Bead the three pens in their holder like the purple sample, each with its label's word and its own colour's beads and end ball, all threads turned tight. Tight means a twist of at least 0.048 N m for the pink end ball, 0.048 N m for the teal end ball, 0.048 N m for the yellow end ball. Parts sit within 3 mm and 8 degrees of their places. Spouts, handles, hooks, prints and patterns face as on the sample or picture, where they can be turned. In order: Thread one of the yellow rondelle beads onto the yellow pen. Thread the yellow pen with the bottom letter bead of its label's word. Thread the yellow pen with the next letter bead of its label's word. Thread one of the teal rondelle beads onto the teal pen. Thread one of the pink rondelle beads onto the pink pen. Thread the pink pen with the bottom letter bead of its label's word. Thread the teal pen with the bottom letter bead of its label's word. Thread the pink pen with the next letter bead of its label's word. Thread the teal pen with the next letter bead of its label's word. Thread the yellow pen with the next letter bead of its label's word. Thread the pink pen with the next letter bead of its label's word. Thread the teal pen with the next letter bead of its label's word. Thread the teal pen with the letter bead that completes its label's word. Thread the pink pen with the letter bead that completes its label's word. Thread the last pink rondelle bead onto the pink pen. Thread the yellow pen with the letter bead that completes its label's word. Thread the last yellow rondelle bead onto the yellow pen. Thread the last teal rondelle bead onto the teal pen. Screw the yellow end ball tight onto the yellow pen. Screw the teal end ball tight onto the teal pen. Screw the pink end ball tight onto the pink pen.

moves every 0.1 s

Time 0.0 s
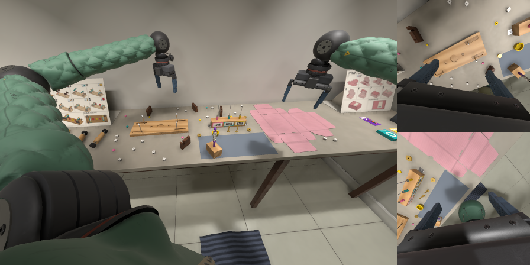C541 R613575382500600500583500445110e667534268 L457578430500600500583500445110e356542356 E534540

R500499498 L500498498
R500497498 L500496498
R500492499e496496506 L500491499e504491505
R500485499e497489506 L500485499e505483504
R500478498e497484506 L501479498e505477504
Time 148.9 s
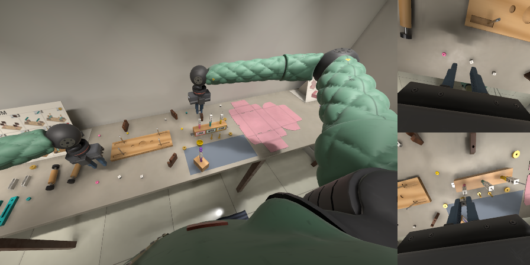C550 R503629398500600500595500530013e625552368 L385646320501600500596499529031e309556228 E483549

L460519475
L466529478
L477537485
L487540491e501509505
L494533496e501507513
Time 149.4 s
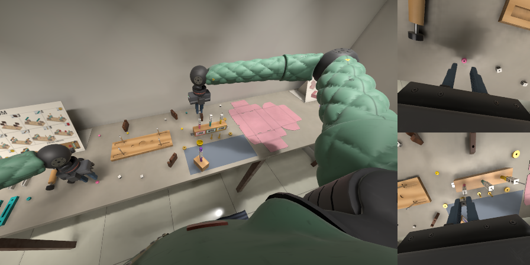C550 R503629398500600500595500530013e625552369 L371665312501600500596499529031e309560213 E483549

L499523499e500505513
L501510499
L502502498
hold
hold
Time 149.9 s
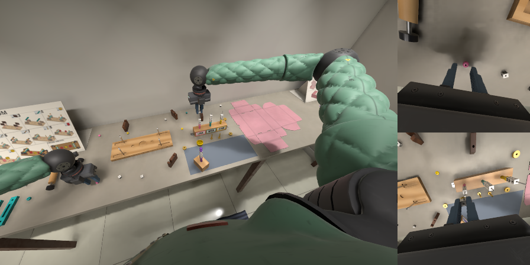C550 R503629398500600500595500530013e625552369 L370670311501600500596499529031e309561214 E483549

hold
hold
R502499500
R503499500 L503498500
hold
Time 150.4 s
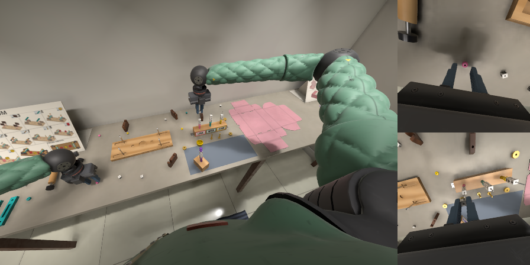C550 R504629398500600500595500530013e625552369 L371670312501600500596499529031e309561215 E483549

R502499499
hold
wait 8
R501500499 L501500499
R501503499 L501502500
R502505500500501500500 L502503501
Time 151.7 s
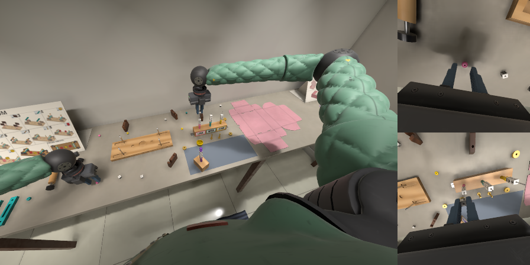C550 R504630398500600500595500530013e625553369 L371670312501600500596499529031e309562215 E483549

R502505500 L502503502
R501504499 L501503501
R501504499 L501503500
R501504499500501500500 L501502499
R502505499 L501502499
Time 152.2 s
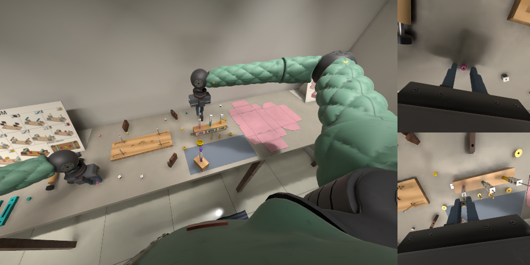C550 R504633398500600500596500529013e625554369 L371673312501600500596499529031e309563217 E483549

R502505499 L501502499
R501505500 L501503500
R501504500 L501503500
R501503499 L501502499
hold
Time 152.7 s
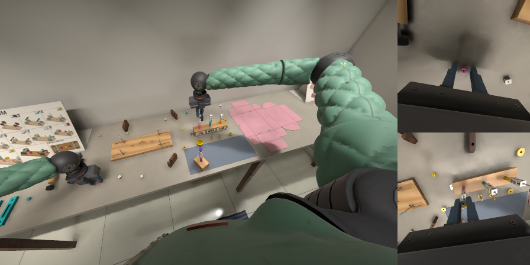C550 R504637398500600500596500528013e624555369 L371675312501600500596499529031e309563217 E483549

hold
hold
hold
R501506500 L501498500500500501478
R501513500
R501514500e492505504
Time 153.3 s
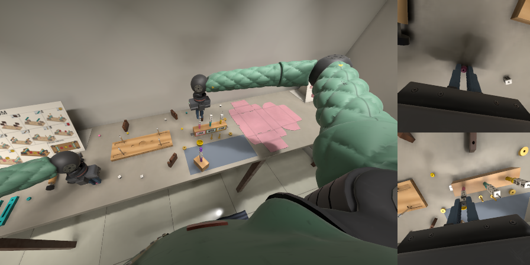C550 R504640398501600500596500529013e624557369 L371675313500600500596500529014e309563218 E483549

R501509499500500500518
R502504499 L501499499
L501499499500500500494
L502499499500500500504
R501499499 L501497499
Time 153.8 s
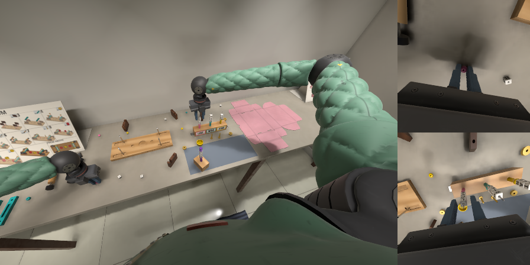C550 R504642398501600500596499529031e623557369 L371674312500600500596500529014e309563218 E483549

L501489499
R501497499 L501478499
R501488499 L501464499e499488495
R502476500 L502453500
R504463503 L509451504
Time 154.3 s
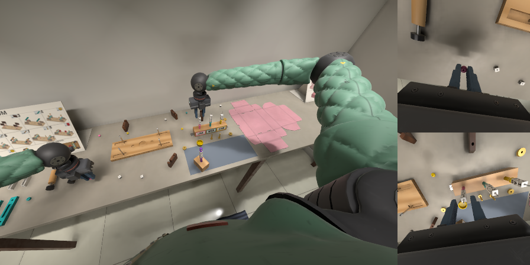C550 R504636399501600500596499529031e624555369 L372658313500600500596500529014e309559213 E483549

R507458509500501501500 L517454509
R515474524500504501500 L529466518
R524496539500506500500 L539480525e503497554
R529510546500507500500 L545488529e505497562
R530514547500507500500 L546491530e508498563
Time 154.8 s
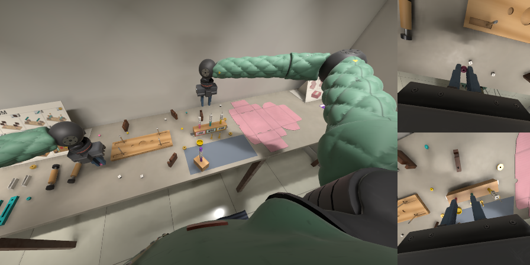C550 R515630416500600500598500520031e629552366 L390645325500600500596500529014e309556230 E483549

R529513544500506500500 L545492527e511498561
R529513543501506500500 L546491526
R528512544501506500500 L546490527
R528514544501506500500e490506506 L546492527
R528515545501506500500 L545492528e523500559
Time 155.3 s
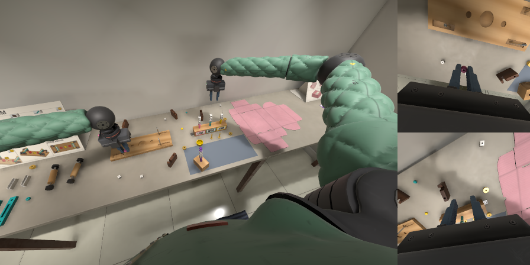C550 R530637441500600500600500508031e629554365 L415640340500600500596501529014e317555262 E483549

R528514545501506500500 L544492528e526500557
R527515544500506500500 L545491528e529501556
R526517542501505499500 L544493527e531502553
R524525539501505499500e476521512 L545492527e532501550
R519533532501505500500 L543491526
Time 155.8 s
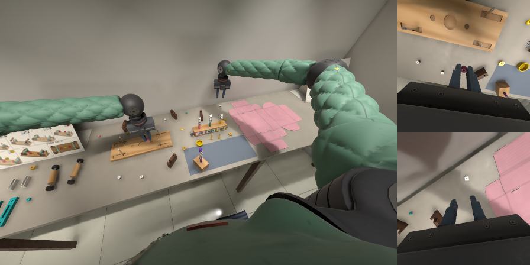C550 R544650464500600499600500498031e623560368 L439637355500600500596500529014e332555290 E483549

R514542523501505500500 L544491527
R508541513501504500500 L543491527e538502544
R503536505 L544492527e540499543
R500525500501501499500 L544491528
R499510498501501499500 L543491527
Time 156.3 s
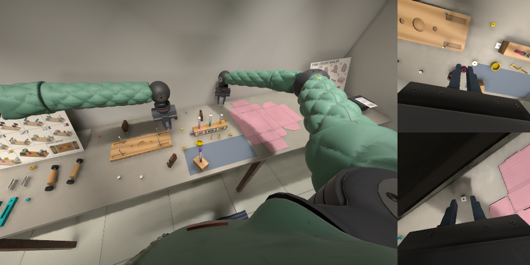C550 R547669469500600499600500492031e616570370 L464633371500600500596500529014e351554312 E483549

L544492526
L544492526501499500500e543502533
L544492527e546500532
L543491528e546504529
L544492528e547506527
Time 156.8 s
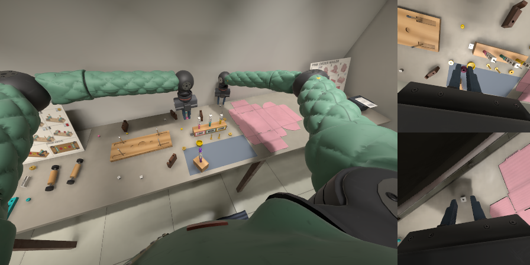C550 R547670469500600500600500492031e615571370 L488630387499600500595501530014e374554329 E483549

Re488506504 L542492526e547504525
L538493523e544503521
L526499516
L514505508
L505504503
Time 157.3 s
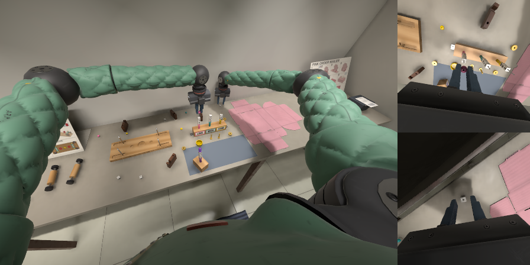C550 R546669469500600500600500492031e615570370 L503630396499600500595501530014e391554337 E483549

hold
hold
hold
hold
hold
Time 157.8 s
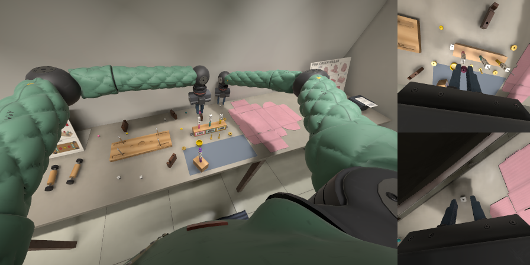C550 R547669469500600500600500492031e615570370 L503630396500600500595500530014e392555338 E483549

R499498498 L498499498
R498497498 L497499498
hold
L499498499
hold
hold
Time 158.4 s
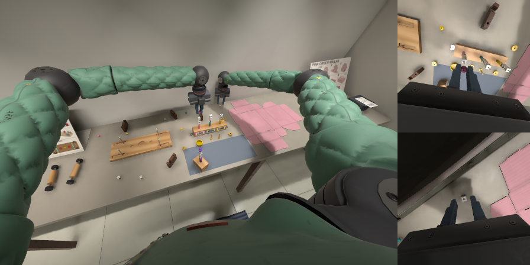C550 R546669469500600500600500492031e615570370 L503630396500600500595500530014e392555338 E483549

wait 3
R499499498 L499499498
R499501498 L499501499
R500503499500501500500 L499504499
R500503499 L500504499
R499503499 L500504499
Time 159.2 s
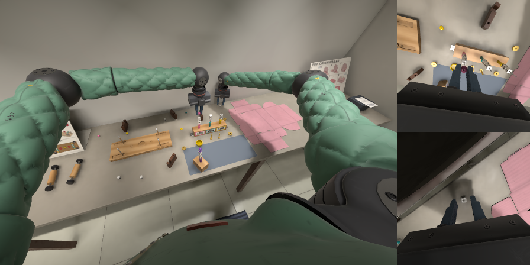C550 R546671469500600500600500491031e615571370 L502632397500600500595500530014e392556338 E483549

R499503499 L500504499
R500502498 L499504499
R500502498 L499504499
R499502499 L499504499
R499502499 L500504499
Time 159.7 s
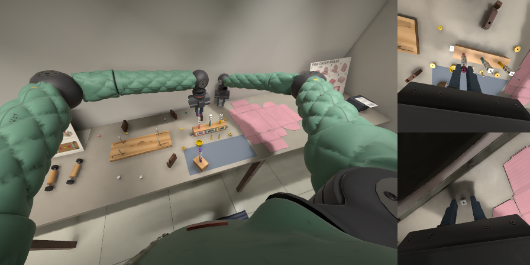C550 R546674469500600500600500491031e614573370 L502635397500600500595500530014e392558338 E483549

R499502498 L500504499
R500501498 L499502498
L499500498
hold
hold
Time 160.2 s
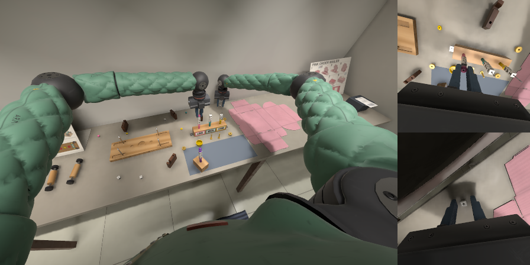C550 R546675469500600500600500491031e614573370 L502636397500600500595500530014e392559338 E483549

R499498499500500500478 L499502499
L499506499500499499517
L499505498
L499500498500500500500
hold
